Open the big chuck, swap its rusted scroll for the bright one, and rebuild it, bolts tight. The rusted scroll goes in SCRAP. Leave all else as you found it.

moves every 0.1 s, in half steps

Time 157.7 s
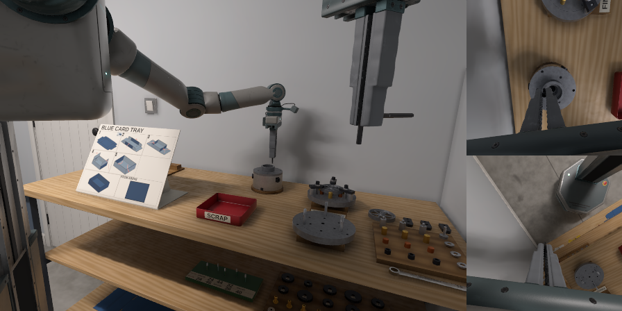C513 R540509330500600500458500591005e518444248 L541563531500600501466501406009e459507517

L351484552497554501500e363498578
L342492560497558501500
L342498562499560502500
L342504566499560502500
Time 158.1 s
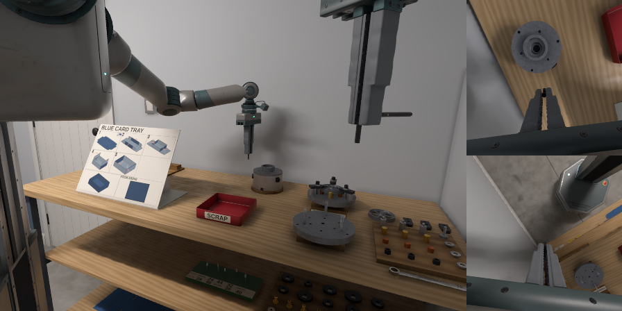C513 R540508330500600500458500591005e518444248 L518562540501600501440501420009e433506530

L346506567499558502500
L346508572499558502500
L347508574497558501500
L349510577497558501500
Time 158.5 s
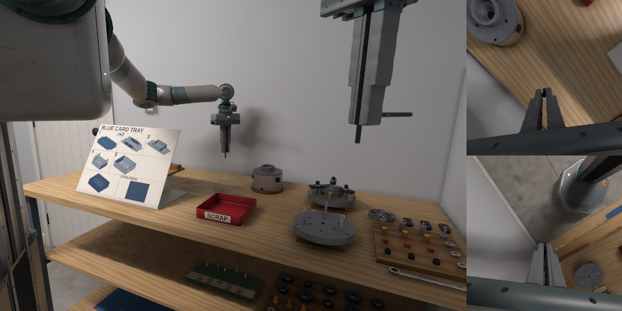C513 R540508330500600500458500591005e518444248 L489564554500600500414500449009e408500537

L352512578500560500500
L353514581500560500500
L356514584500560500500
L358516587500558500500
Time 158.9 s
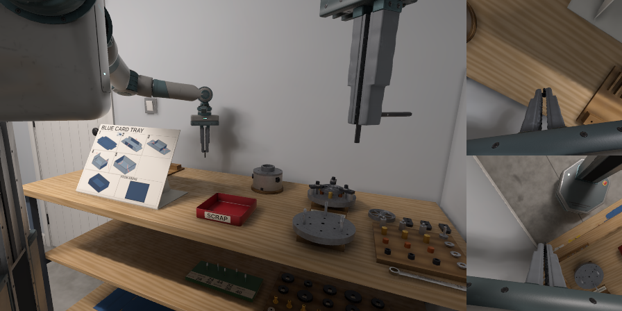C513 R540508330500600500458500591005e518444248 L464567568500600499402500481009e387487540

L359516589500558500500
L362518591502558501500
L366518592502558501500
L373520591502556501500
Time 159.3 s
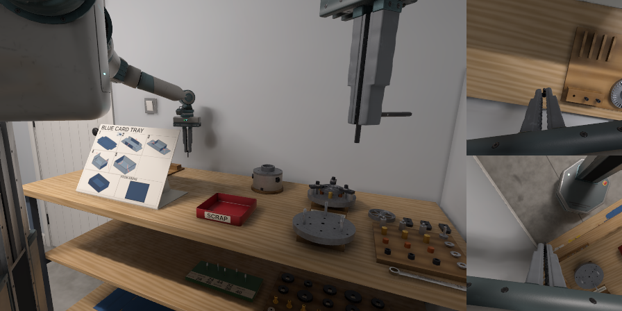C513 R540508330500600500458500591005e518444248 L441571584500600499401500515009e375474540

L386522585502552501500
L406526571502544501500
L430524555502534501500
L458518531502522501500
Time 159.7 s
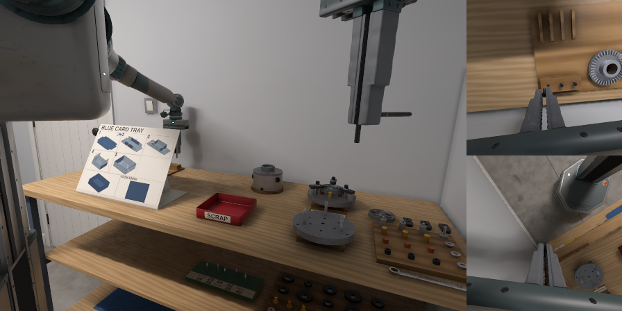C513 R540508330500600499458500591005e518444248 L426575596500600500408500539009e373471540

L480508514
hold
hold
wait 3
L501496496
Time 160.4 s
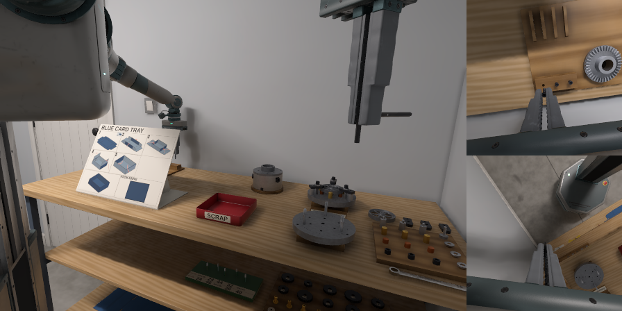C513 R540508330500600499458500591005e519444248 L425576597500600500409500541009e373472540

hold
hold
L500496496
hold
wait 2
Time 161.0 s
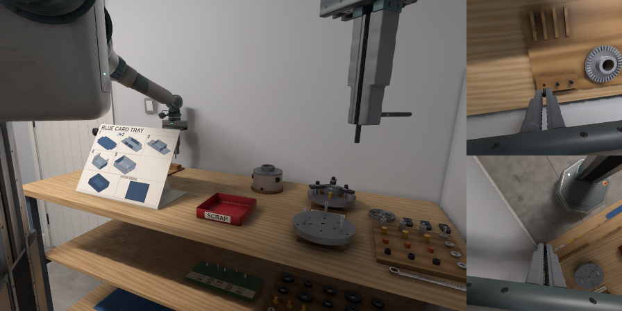C513 R540508330500600499458500591005e519444248 L425576597500600500409500541009e373472540

L499510497
L499522497
L499532497
L499534497
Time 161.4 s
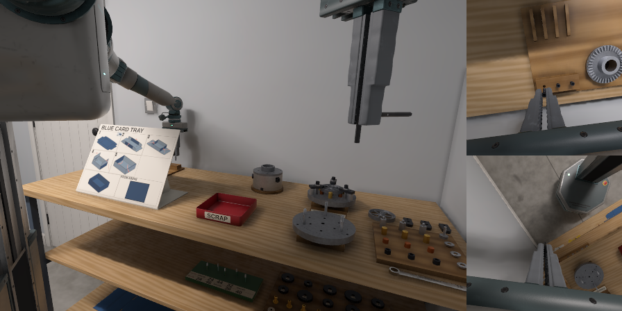C513 R540508330500600499458500591005e519444248 L425579597500600500409500541009e374474540

L499532497
L499526497
L499526497
L499528497
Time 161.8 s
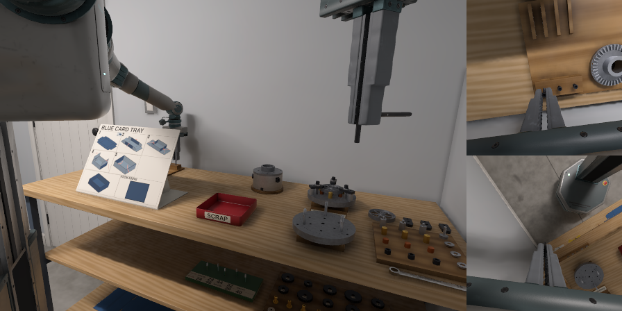C513 R540508330500600499458500591005e519444248 L425584597500600500409500541009e375479539

L498526499
L499520497
hold
L497502497
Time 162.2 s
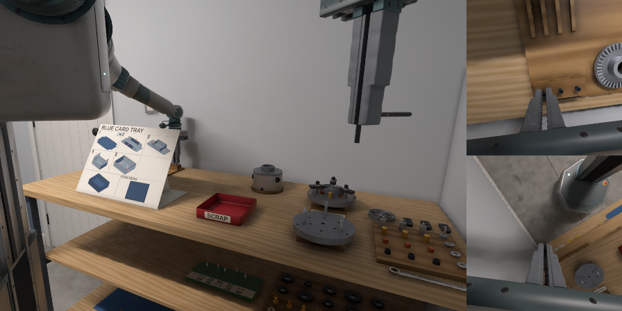C513 R540508330500600499458500591005e518444248 L425589597500600500409500541009e376482539

hold
hold
hold
L499498497500500500511
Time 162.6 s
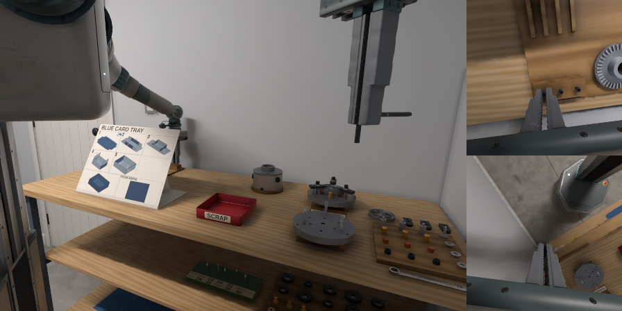C513 R540508330500600499458500591005e518444248 L425589597500600500409500541009e376482539

hold
hold
hold
L499494497
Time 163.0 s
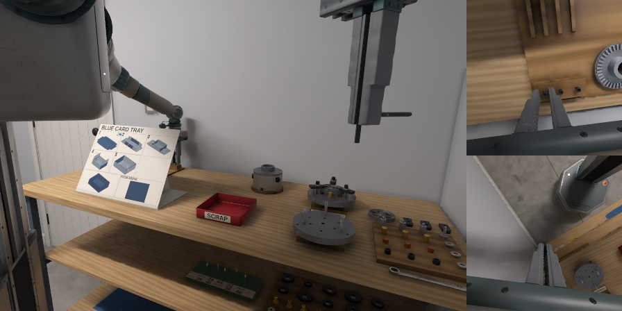C513 R540508330500600499458500591005e519444248 L425589597500600500409500541020e376482539

L499480497
L501464498
L504444495500506500500
L516432487500512500500
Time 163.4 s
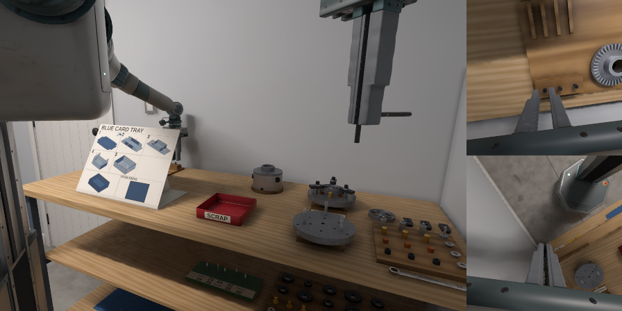C513 R540508330500600499458500591005e519444248 L426583597500600500410500543020e375479539

L540420473500520500500
L568414455500526500540
L594418438500530500540
L611428427498532499540
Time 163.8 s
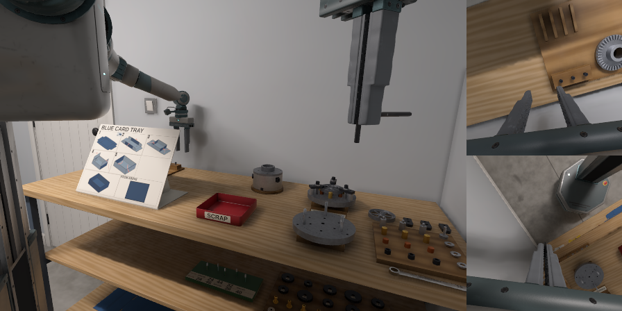C513 R540508330500600499458501591005e519444248 L435571591500600501416499554052e374472540

L622442420498534499526e538532506
L628452418498534499500e552552505
L630460417500534500500
L631468415500534500500
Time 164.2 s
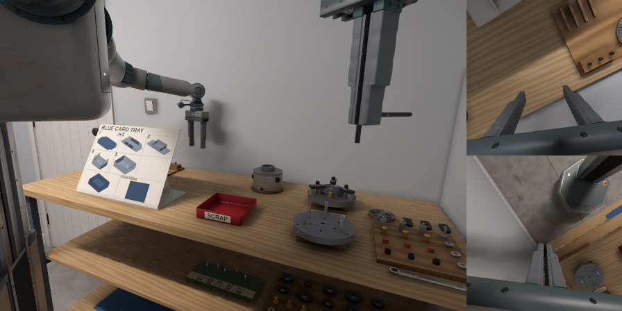C513 R540508330500600499458500591005e519444248 L459562576499600500430500571078e381479541

L633472416500534500500
L633476416498534499500
L633480414498534499500
L633484416501534498500
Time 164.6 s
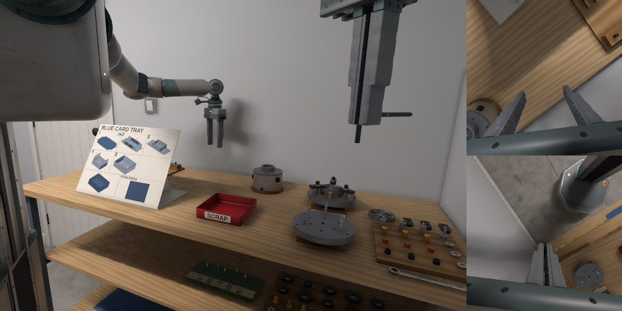C513 R540508330500600499458500591005e518444248 L479559563499600500444500583078e397491540

L633488414501534498500
L633492414501534498500
L633494414500534500500
L635498415500534500500
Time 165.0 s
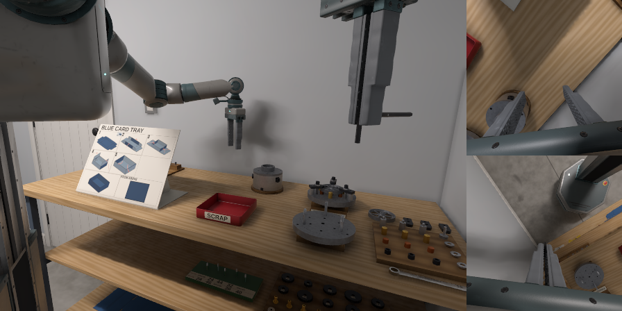C513 R540508330500600499458500591005e518444248 L505557547500600500464500593078e418499537

L635502417500534500500
L633508416501534498500
L622516420501532498500
L611522429501530498500
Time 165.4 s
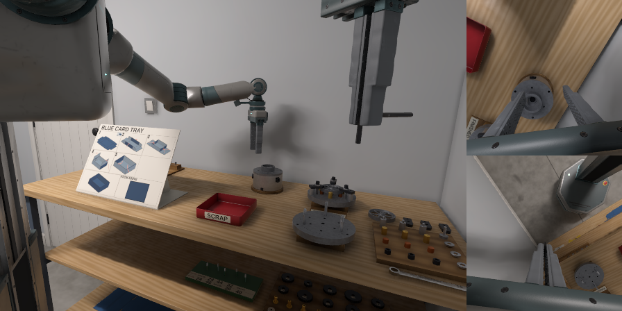C513 R540509330500600499458500591005e518444248 L528559533499600500483500599078e441502529

L585532445501524498500
L561540459501520498500
L532544478
L514540490501508498500
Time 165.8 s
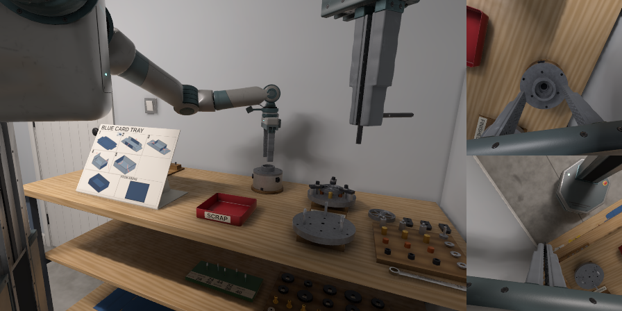C513 R540509330500600500458500591005e518444248 L538566527500600500494500600078e453504522

L503528497
hold
hold
hold
hold
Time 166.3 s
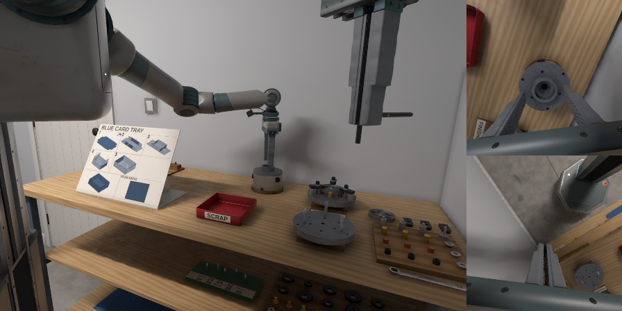C513 R540509330500600500458500591005e518444248 L539569527500600500495500600078e453506521

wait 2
L495498502
hold
L495498502
hold
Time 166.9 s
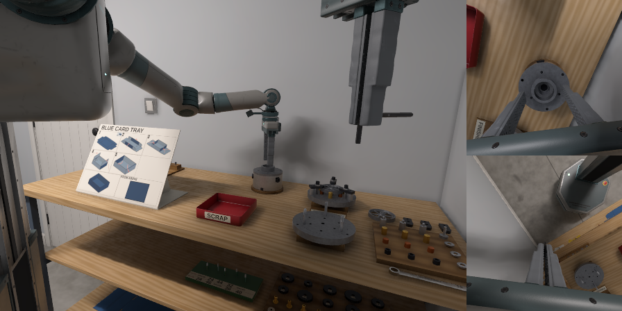C513 R540509330500600500458500591005e518444248 L538569527500600500495500600078e453506521

hold
hold
Le507482505
L498498499e506468513
Le505454519
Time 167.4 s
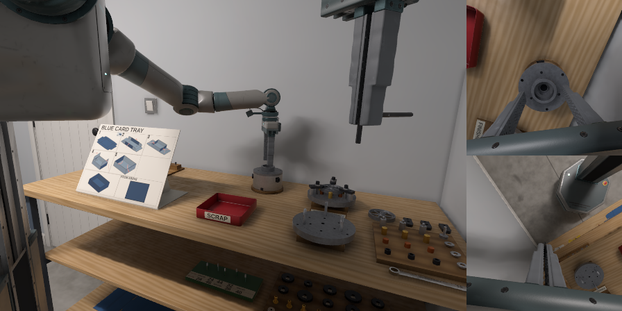C513 R540508330500600500458500591005e518444248 L538569527500600500495500600078e453504522

Le507450520
Le507448520
Le508446518
Le511448515
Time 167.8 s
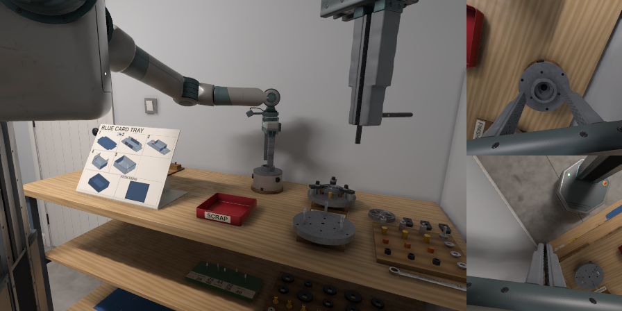C513 R540509330500600499458500591005e518444248 L538569527500600501495499600078e453495526

Le510448512
Le514448509
Le514448508
Le518450505
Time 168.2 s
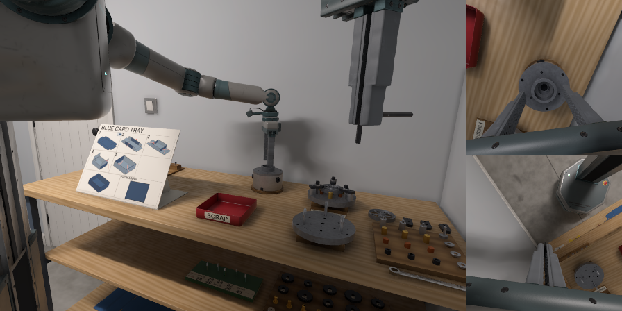C513 R540508330500600500458500591005e518444248 L538569527500600501495499600078e454486529

L498498499e521452502
Le522448500
Le522450498
Le523450496
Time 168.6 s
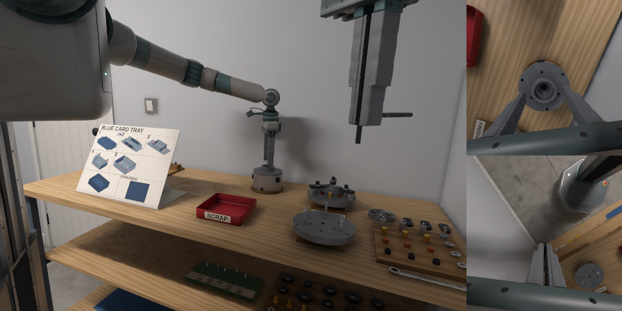C513 R540509330500600499458500591005e518444248 L539569527500600501495499600078e456477529

Le524456494
Le520456493
hold
hold
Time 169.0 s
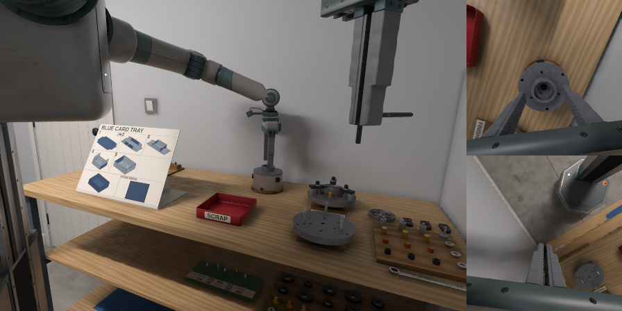C513 R540508330500600500458500591005e518444248 L539569527500600500495500600078e459469529

hold
hold
L498506499
L498514499
L496528499
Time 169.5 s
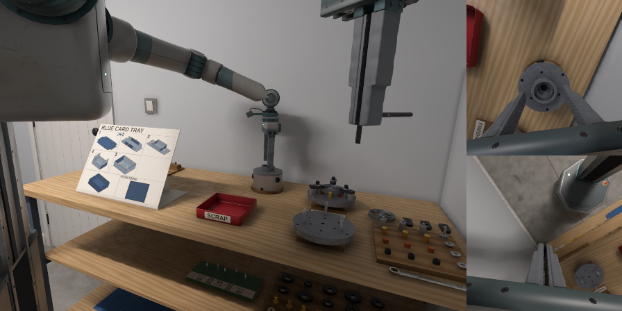C513 R540509330500600500458500591005e518444248 L538570527500600500495500600078e459470529

L497536501
L496536500e515518489
L497528501e515514489
L498512499500502500500
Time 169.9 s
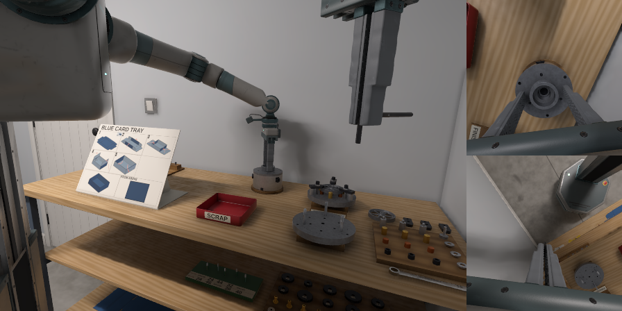C513 R540508330500600500458500591005e518444248 L538575527500600500495500600078e460472528

L498504499
hold
hold
L496498499500500500460
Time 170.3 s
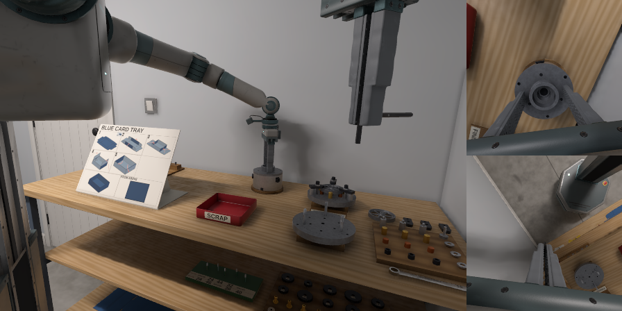C513 R540509330500600500458500591005e518444248 L538577527500600500496500600078e461473527

L496498499500500500460
L498498499500500500460
L497498501500500500490
L497498501500500500490
L497498501500500500490
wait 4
L497490501
L497480501
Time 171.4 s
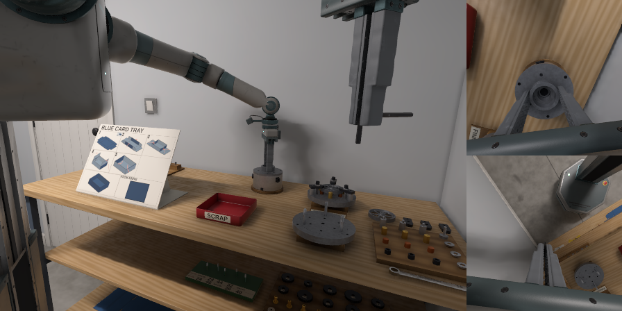C513 R540509330500600500458500591005e518444248 L538577527500600500496500600058e461473527

L497470501
L498460499
L498450499
L498442495501502498500
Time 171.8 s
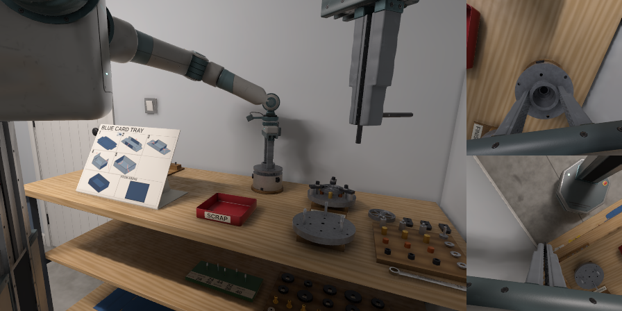C513 R540509330500600499458500591005e518444248 L538572527500600500496500600058e460470528

L499424485500506500500
L505412470500508500500
Re505502504 L512410436500510500500e515452493
L518424402500512500500e527456485
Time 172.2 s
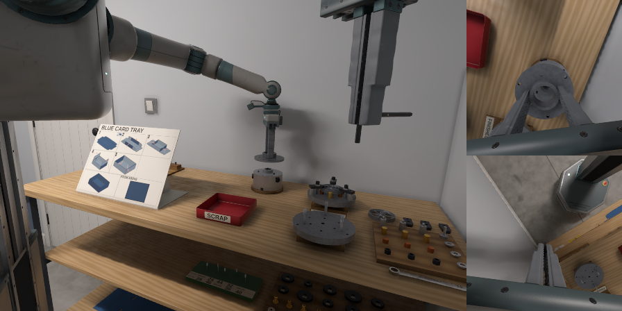C513 R540508330500600499458500591005e518444248 L539562525500600500499500600058e458464529

L521462371500516500500e545474472
L524502359500516500500e557500462
L520550369498516499500e563530453
L518584385498514499500e561552453
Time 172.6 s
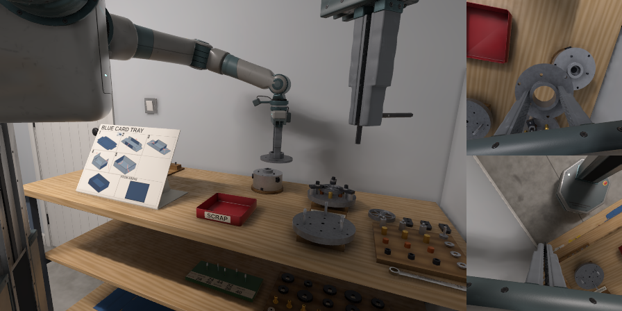C513 R540509330500600499458500591005e518445248 L543559501500600501509499600058e466462524

L513610411498514499500e555568452
L508622435500514500500e548578452
L503614458500512500500e541574456
L501598475500510500500e527566463
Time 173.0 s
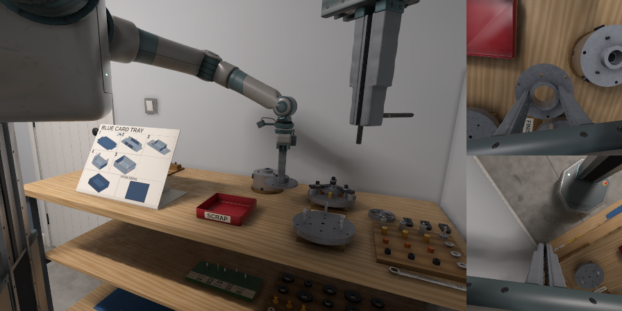C513 R540509330500600500458500591005e518444248 L546579488499600500517500599058e475473517

L499576487499508497500e519554473
L498558495499506497500e512544479
L496542499501504498500e508534484
L496530500500504500500e508526486
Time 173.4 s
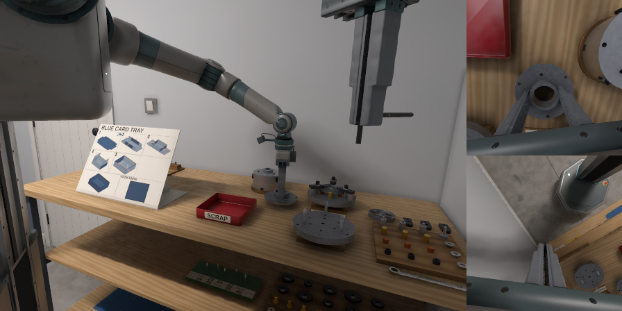C513 R540509330500600500458500591005e518444248 L546591486500600500521500598058e476481513

L496522500e509522486
L497514501e509516488
Le505510491
hold
